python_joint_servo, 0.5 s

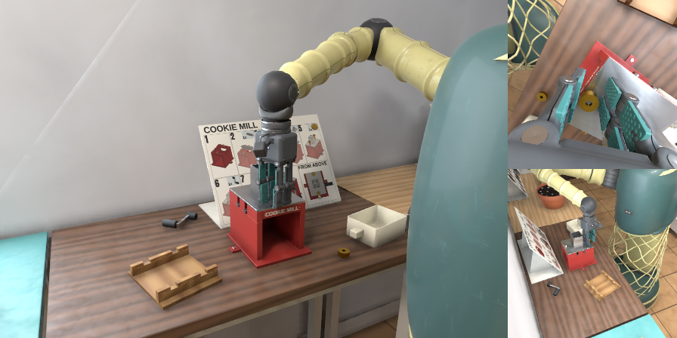R joints 116 43 70 135 102 76 10, 501 -85 158, 0 0 -100, 97 -23 0, 32. Torso joints 584. Base. Camera 116 598 469, 52 -80 -30, -84 -54 -1
arm.servo_j([2.032, 0.749, 1.219, 2.352, 1.788, 1.319, 0.180])
arm.gripper.move(0.032)
torso.move(0.584)
base.move(0.000, 0.000, 0.000)

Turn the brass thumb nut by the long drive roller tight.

arm.servo_j([1.973, 0.778, 1.285, 2.386, 1.761, 1.364, -0.796])
torso.move(0.585)
